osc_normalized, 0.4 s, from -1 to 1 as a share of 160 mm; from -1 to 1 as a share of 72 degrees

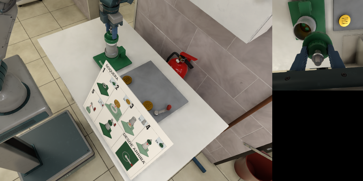R 564 -5 261, -1 0 -100, -2 -100 0, 41. Base. Camera 218 -567 841, 37 36 -85, 80 -60 9

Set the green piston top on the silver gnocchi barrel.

[-0.020, 0.048, 0.003, -0.002, -0.002, 0.073, 0.98, 0.000, 0.000, 0.000]
